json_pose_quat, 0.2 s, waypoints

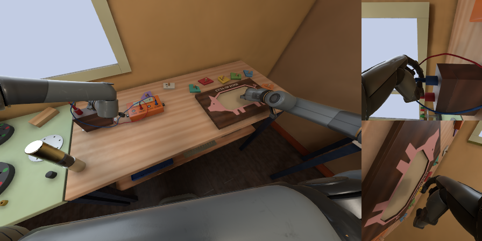R 606 -526 117, 69 -61 -40, 54 79 -28, 28, tips 17 16 108, 27 77 109, 6 44 75, -13 40 66. L 620 375 162, 15 82 -55, -94 -5 -33, 0, tips 13 -38 106, 25 -58 109, 6 -45 63, -14 -43 56. Base. Head -9 53. Camera 121 -14 601, 59 -9 -80, -16 -99 0
{"right": {"position": [0.606, -0.526, 0.117], "rotation": [0.475, 0.173, 0.819, -0.271], "gripper": 0.028, "thumb": [0.017, 0.016, 0.108], "index": [0.027, 0.077, 0.109], "middle": [0.006, 0.044, 0.075], "ring": [-0.013, 0.040, 0.066]}, "left": {"position": [0.620, 0.375, 0.162], "rotation": [0.419, -0.689, 0.549, 0.223], "gripper": 0.000, "thumb": [0.013, -0.038, 0.106], "index": [0.025, -0.058, 0.109], "middle": [0.006, -0.045, 0.063], "ring": [-0.014, -0.043, 0.056]}, "base": [0.000, 0.000, 0.000], "head": [-0.157, 0.932]}

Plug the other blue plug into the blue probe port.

{"right": {"position": [0.607, -0.525, 0.117], "rotation": [0.475, 0.172, 0.819, -0.271], "middle": [0.006, 0.043, 0.075]}, "left": {"position": [0.620, 0.376, 0.162], "rotation": [0.416, -0.686, 0.552, 0.229], "thumb": [0.020, -0.051, 0.100], "index": [0.024, -0.042, 0.099], "middle": [0.006, -0.045, 0.064], "ring": [-0.013, -0.043, 0.057]}}
